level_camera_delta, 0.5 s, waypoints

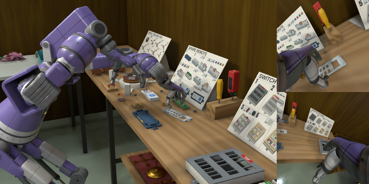R -53 386 1192, 0 100 0, 99 0 -16, 96, tips 15 -12 123, 21 106 124, 4 106 125, -13 107 122. L 172 631 1556, 0 100 0, -82 0 -57, 40, tips 15 -9 116, 15 -85 117, 6 -43 75, -10 -41 66. Base. Camera 696, -1 34 94, 100 3 0

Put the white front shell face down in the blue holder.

R500500500500500500500 L493527522500500500501t500500500i500500500m500501501r500500500 B500500500
